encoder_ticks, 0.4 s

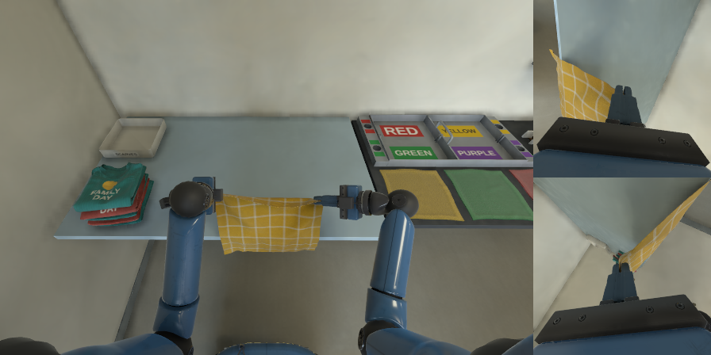R joints 19 8 107 62 -96 -111, 535 -161 191, 38 80 -46, -77 -1 -64, 2. L joints -10 6 130 -7 -96 -83, 540 162 222, 64 1 -77, 77 1 64, 2. Torso joints 666. Base. Head 0 50. Camera 107 0 808, 64 0 -77, 0 -100 0
2259,2139,3260,2756,960,781,2,1936,2114,3525,1973,951,1108,2,666,0,0,2048,2048,2616

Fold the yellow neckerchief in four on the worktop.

2236,2210,3144,2734,976,780,4,1953,2188,3402,1989,961,1100,0,666,0,0,2048,2048,2617
